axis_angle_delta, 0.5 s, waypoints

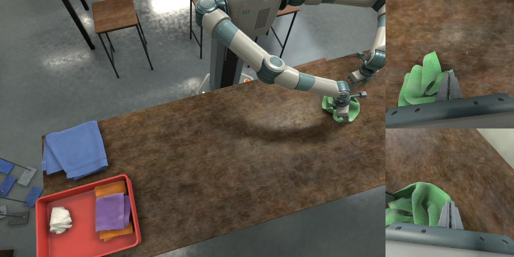R 695 344 30, 29 45 -85, 84 -54 0, 3. L 538 446 28, 0 0 -100, -10 99 0, 4. Base. Camera 1034 -548 1238, -40 8 -91, 28 96 -4

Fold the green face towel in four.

right position: -0.4 -1.2 3.4; rotation: -0.21 0.38 0.90 0.2; gripper: 0.2
left position: 0.1 -0.4 3.6; rotation: -0.03 -0.01 -1.00 2.2; gripper: 0.2
base: 0.0 0.0 0.0
